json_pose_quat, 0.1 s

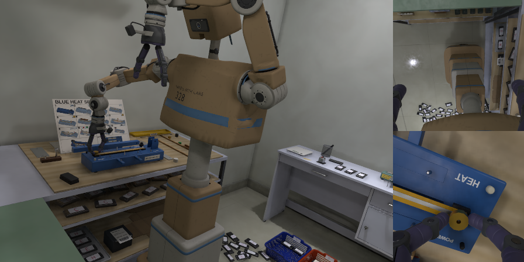R 256 -449 96, 0 0 -100, 94 33 0, 21, tips 0 -19 145, 0 19 147. L 342 59 523, 0 0 -100, 0 -100 0, 126, tips 0 75 146, 0 -74 147. Base. Camera 821 755 600, -69 -67 -25, -72 68 15
{"right": {"position": [0.256, -0.449, 0.096], "rotation": [0.001, -0.577, -0.817, 0.000], "gripper": 0.021, "thumb": [0.000, -0.019, 0.145], "index": [0.000, 0.019, 0.147]}, "left": {"position": [0.342, 0.059, 0.523], "rotation": [0.001, -1.000, 0.000, 0.001], "gripper": 0.126, "thumb": [0.000, 0.075, 0.146], "index": [0.000, -0.074, 0.147]}, "base": [0.000, 0.000, 0.000]}

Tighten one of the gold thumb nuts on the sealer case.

{"right": {"position": [0.256, -0.450, 0.096], "rotation": [-0.001, -0.526, -0.850, -0.001], "gripper": 0.026, "thumb": [0.000, -0.022, 0.144], "index": [0.000, 0.021, 0.146]}, "left": {"position": [0.342, 0.058, 0.524]}}
